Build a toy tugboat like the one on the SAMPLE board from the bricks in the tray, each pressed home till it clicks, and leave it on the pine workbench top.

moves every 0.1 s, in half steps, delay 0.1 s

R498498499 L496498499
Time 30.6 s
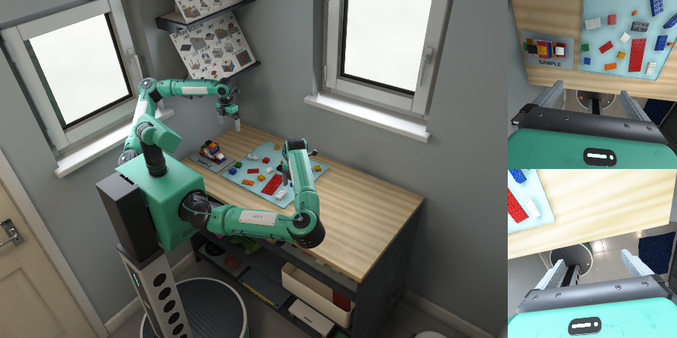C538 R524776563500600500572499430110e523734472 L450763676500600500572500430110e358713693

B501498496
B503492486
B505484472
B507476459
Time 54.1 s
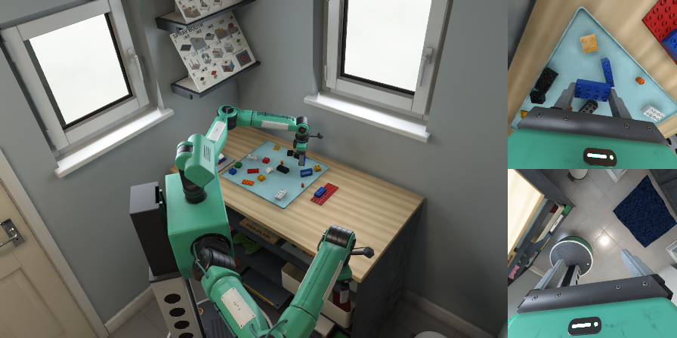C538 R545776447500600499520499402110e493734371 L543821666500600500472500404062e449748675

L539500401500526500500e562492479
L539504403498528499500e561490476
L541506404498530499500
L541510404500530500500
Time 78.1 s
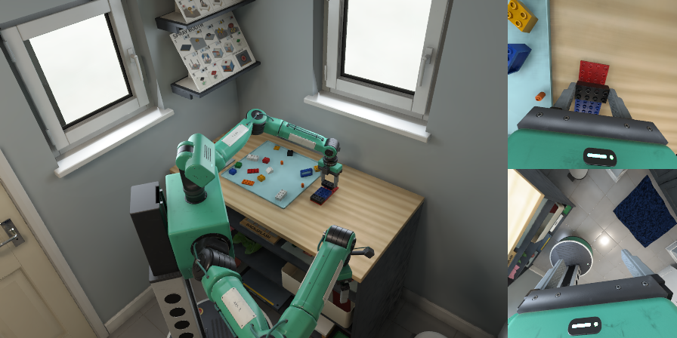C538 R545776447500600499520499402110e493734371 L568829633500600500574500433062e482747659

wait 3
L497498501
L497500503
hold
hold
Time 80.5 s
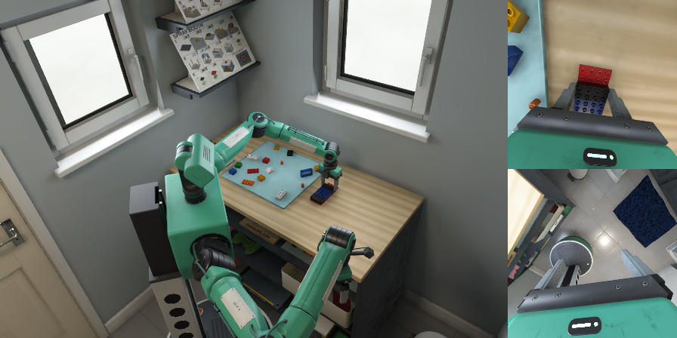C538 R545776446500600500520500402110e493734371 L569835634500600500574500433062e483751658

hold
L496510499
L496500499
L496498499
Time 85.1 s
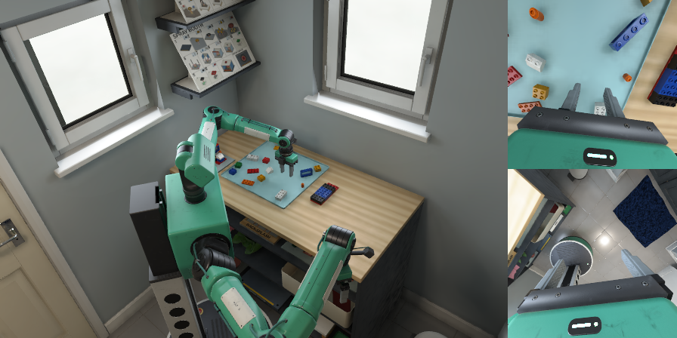C538 R545776447500600499520499402110e493734371 L509825655500600500574500433045e420753679

L394500540500502500500
L396500539
L396500539
L396500541e389552465
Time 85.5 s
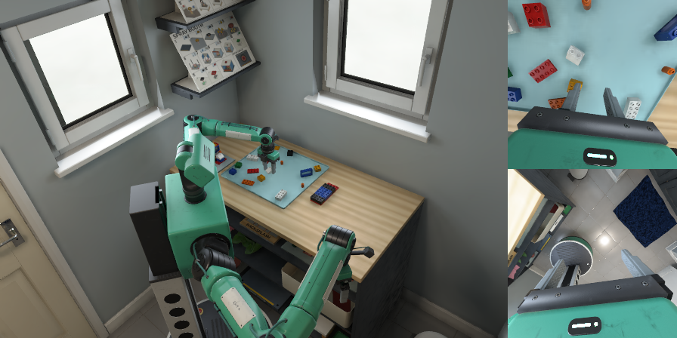C538 R545776447500600499520499402110e493734371 L487825664501600500574499432045e394762676

L394502540e392550457
L394506538e398544451
L394510538e404536447
L398510540e413534443
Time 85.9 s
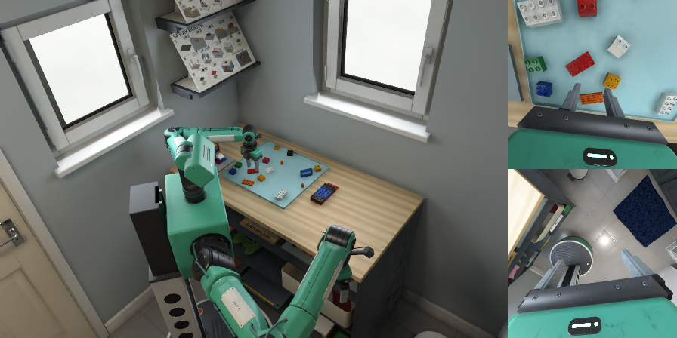C538 R545776447500600499520499402110e493734371 L466826672501600500574499432045e372772665

L399512538e420526442
L406512534e432518445
L428510526e453512459
L452506518e472512471
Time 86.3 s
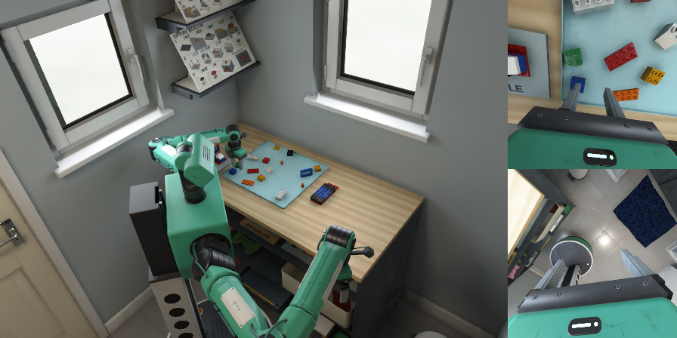C538 R545776447500600499520499402110e494734371 L449828679501600500574499432045e357777654

L476502509e489502488
Le497500497
hold
hold
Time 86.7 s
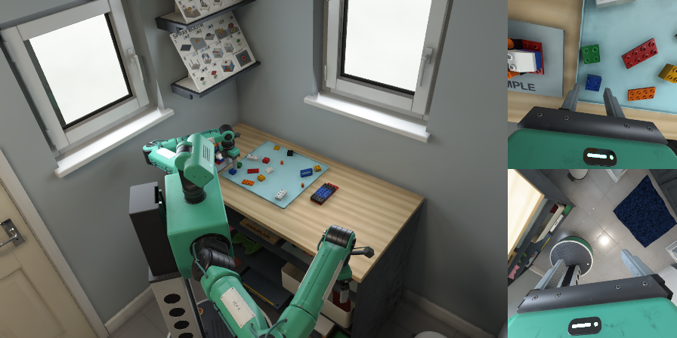C538 R545776447500600499520499402110e494734371 L444829680500600500574500432045e355778652

hold
hold
L499500497
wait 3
L501518498499502502500
L503536499
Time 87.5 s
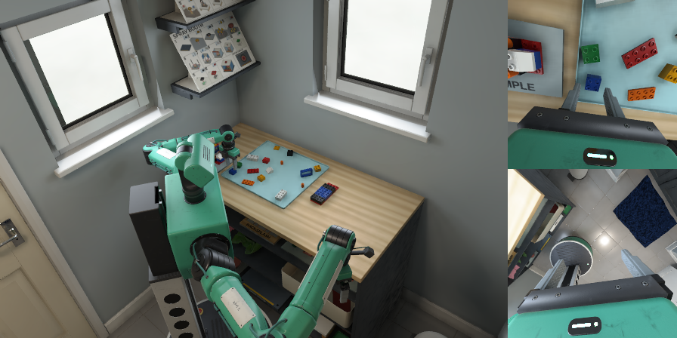C538 R545776447500600499520499402110e494734371 L445830680500600500573500432045e356777652

L502538501500502500500
L500524500
L498510499
hold
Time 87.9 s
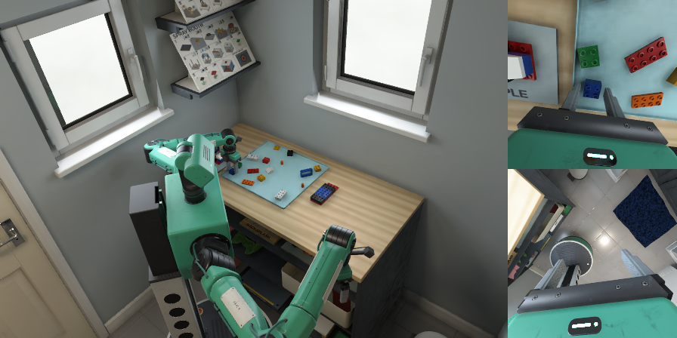C538 R545776447500600499520499402110e494734371 L445836680500600500573500432045e356777653

hold
L498498499500500500472
Le503508499
hold
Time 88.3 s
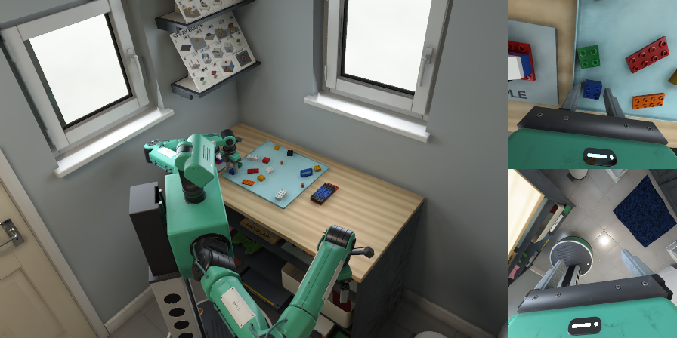C538 R545776447500600499520499402110e494734371 L445836680500600500573500431031e356777652

hold
L499498497
L499498497
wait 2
L498474499
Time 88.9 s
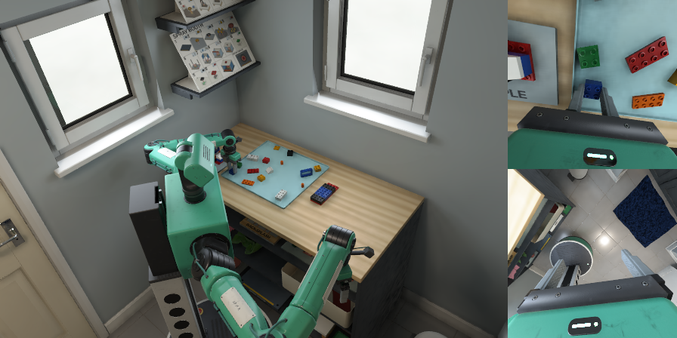C538 R545776447500600499520499402110e494734371 L445836680500600500573500432030e356778652

L503450497
L527432490e521496520
L553432482
L580454474
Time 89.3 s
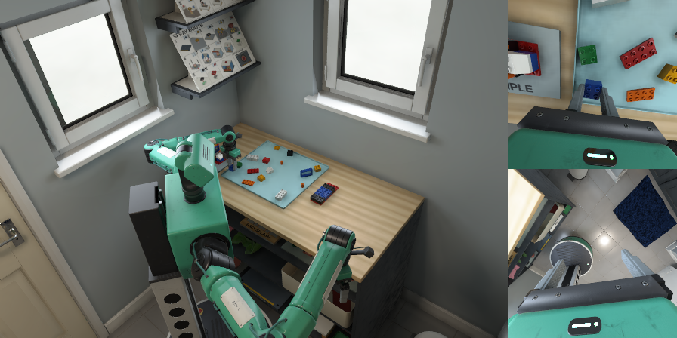C538 R545776447500600499520499402110e493734371 L450825679500600500573500432030e360776656

L597480467
L605494464e591470562
L603496463e599470557
L603496465e603460551
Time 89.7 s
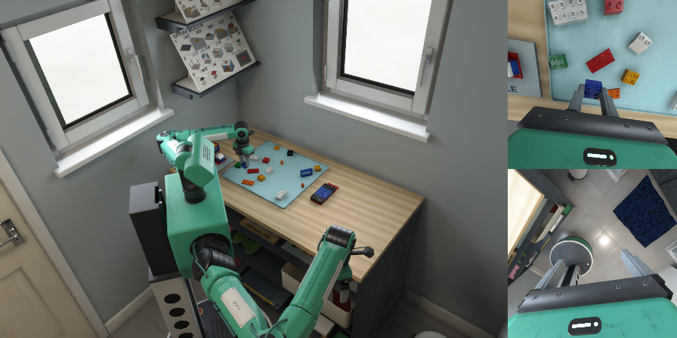C538 R545776447500600499520499402110e494734371 L469822673499600500573501431030e379770669

L604498465e607454546
L605500464
L605498464
L605496464501498498500
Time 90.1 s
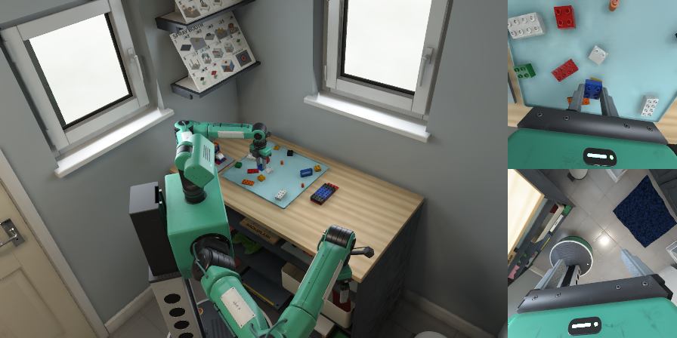C538 R545776447500600499520499402110e493734371 L491822665499600500573500432030e402760677

L603496463
L603496463
L603498463e623460497
L605498464e624460489
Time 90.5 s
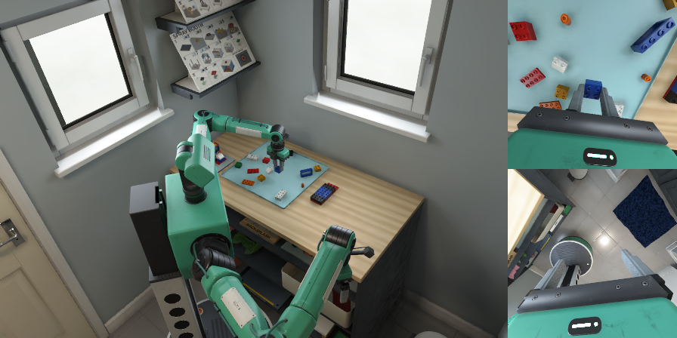C538 R545776447500600499520499402110e493734371 L515822657499600500574500432030e426751679

L605496464e618466483
L603498463e618476474
L603498463e614482469
L604498465e610486463
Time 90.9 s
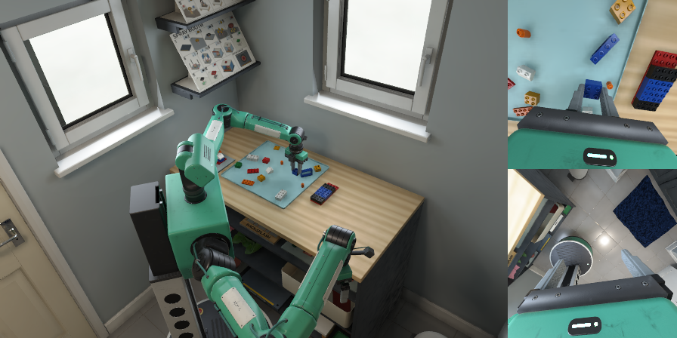C538 R545776447500600499520499402110e493734371 L537822650499600500574501432030e450745675

L604498465
L603500463
L603502465501498498500
L597510467e598508442
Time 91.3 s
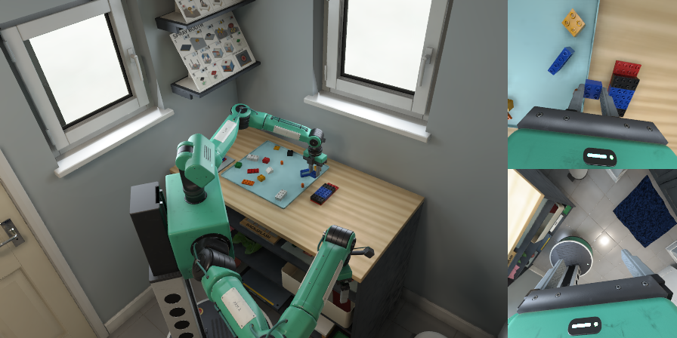C538 R545776447500600499520499402110e493734371 L560823642499600500574500433030e472745665

L585520472e587512443
L555528481
L526530492
L506520500
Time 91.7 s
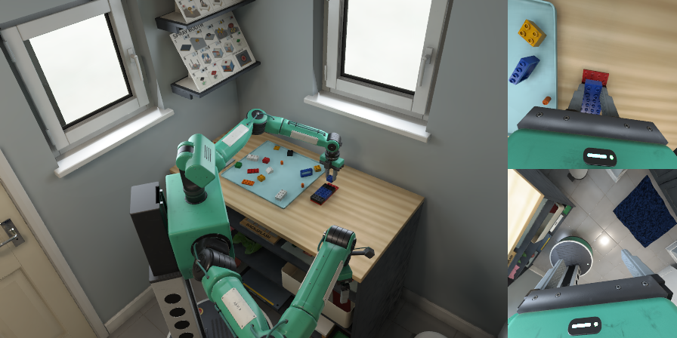C538 R545776446500600499520499402110e493734371 L573827638499600500574500433030e484748657

hold
hold
hold
L497504501
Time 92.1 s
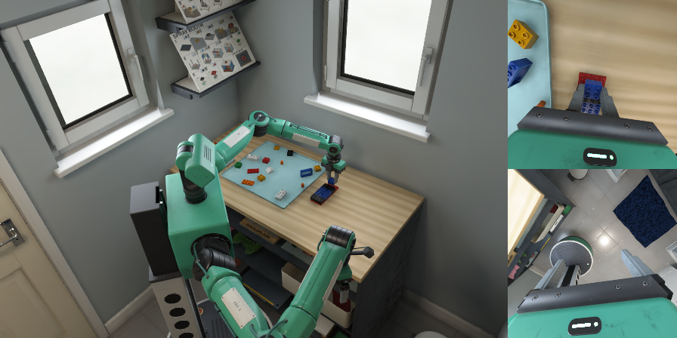C538 R545776446500600499520499402110e493734371 L573829638500600500574500433030e485748657

L499512504
L499516504
L497514501
L496514499
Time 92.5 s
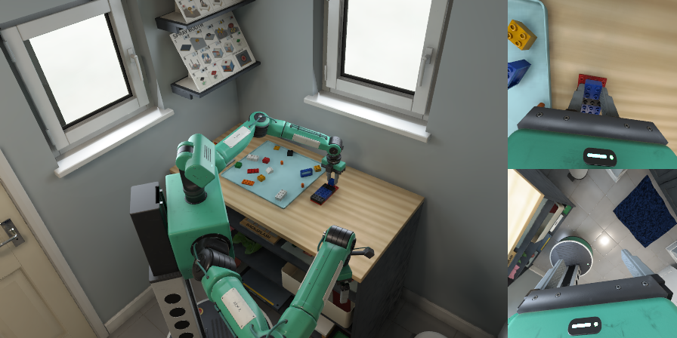C538 R545776447500600499520499402110e493734371 L573832639500600500574500433030e485750657

L496512499
L496510499
L498506499
L498504499
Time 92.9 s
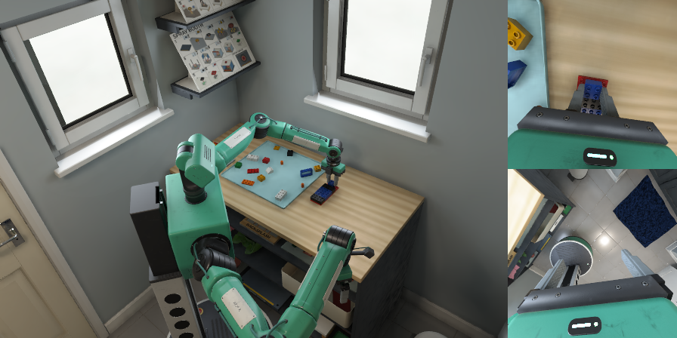C538 R545776447500600499520499402110e493734371 L573835638500600500574500433030e485751656

L498504499
L498506499
L497512501
L497518501
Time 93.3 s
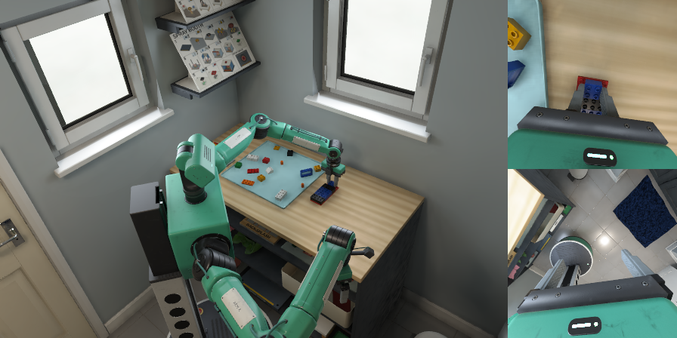C538 R545776446500600499520499402110e493734371 L573835638500600500574500433030e486752656

L497522501
L497524501
hold
hold
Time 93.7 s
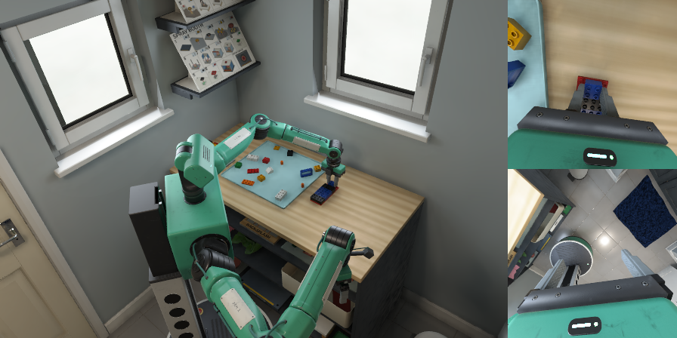C538 R545776446500600500520500402110e493734371 L573835638499600500574501433030e486752656

L497512501
L497500501
L497498501
hold
hold
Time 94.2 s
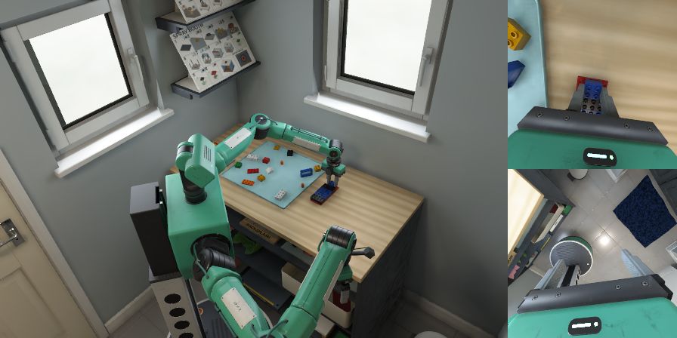C538 R545776447500600499520499402110e493734371 L573835638500600500574500433030e485752656

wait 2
L498498499
hold
L498494499
hold
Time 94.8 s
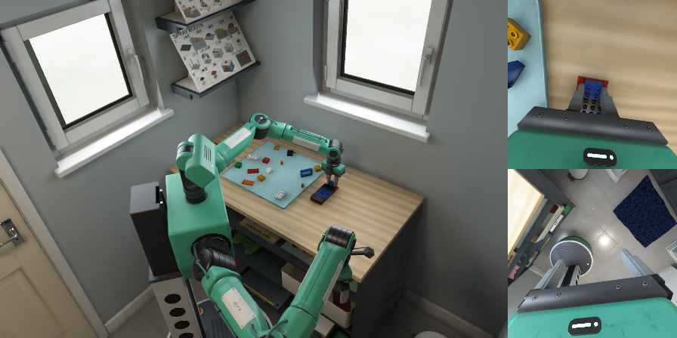C538 R545776447500600499520499402110e493734371 L573835638500600500574500433030e485752657

hold
L497500501
L497504501
L497508501
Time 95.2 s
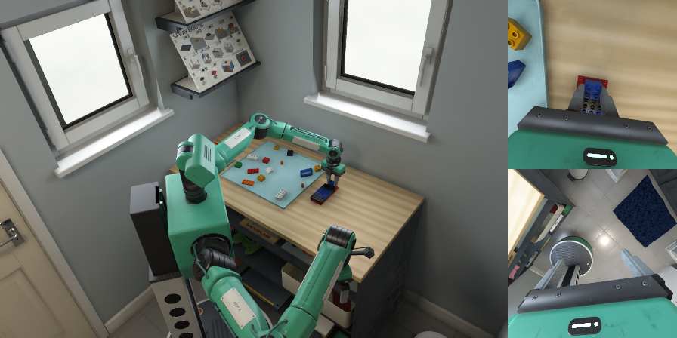C538 R545776447500600499520499402110e493734371 L573835638500600500574500433030e485752657

L498510499e509500492
L498514499
L498518499
L497520501
